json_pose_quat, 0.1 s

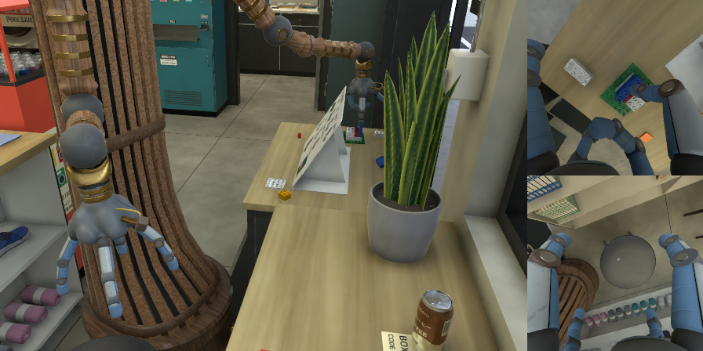R 444 -499 899, 12 0 -99, -70 -71 -8, 195, tips 0 -110 179, 109 0 179, 0 109 179, -109 0 179. L 487 841 852, 6 -1 -100, 35 -94 3, 80, tips 0 49 179, 140 0 161, 0 -50 179, 26 0 113. Base. Camera 1065 -957 1487, -46 77 -45, 86 52 0
{"right": {"position": [0.444, -0.499, 0.899], "rotation": [0.022, -0.923, 0.379, -0.054], "gripper": 0.195, "thumb": [0.000, -0.110, 0.179], "index": [0.109, 0.000, 0.179], "middle": [0.000, 0.109, 0.179], "ring": [-0.109, 0.000, 0.179]}, "left": {"position": [0.487, 0.841, 0.852], "rotation": [0.009, 0.984, 0.176, 0.029], "gripper": 0.080, "thumb": [0.000, 0.049, 0.179], "index": [0.140, 0.000, 0.161], "middle": [0.000, -0.050, 0.179], "ring": [0.026, 0.000, 0.113]}, "base": [0.000, 0.000, 0.000]}

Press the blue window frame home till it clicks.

{"left": {"position": [0.486, 0.844, 0.844], "rotation": [0.008, 0.984, 0.176, 0.030], "gripper": 0.079, "index": [0.141, 0.000, 0.161]}}
